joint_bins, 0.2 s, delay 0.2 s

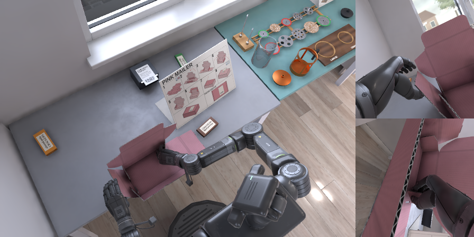R joints 52 19 -87 104 1 -68 15, 461 23 22, 60 -32 -73, 44 90 -3, 0, tips 15 44 122, 24 56 125, 4 55 124, -12 55 120, -27 54 109. L joints -29 30 14 130 34 -13 12, 398 297 146, 74 -26 -62, -65 -6 -76, 71, tips 15 -4 124, 21 -90 125, 4 -89 125, -13 -90 122, -28 -90 109. Torso joints 297. Base. Camera 42 315 1428, 34 -29 -89, -56 -83 5

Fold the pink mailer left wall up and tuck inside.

128 128 128 128 128 128 128 0 128 128 128 128 129 128 128 128 128 128 128 128 128 127 127 136 94 119 139 99 109 123 185 128 128 128 128 128 128 128 128 128 128 128 128 128 128 128 128 128 128 128
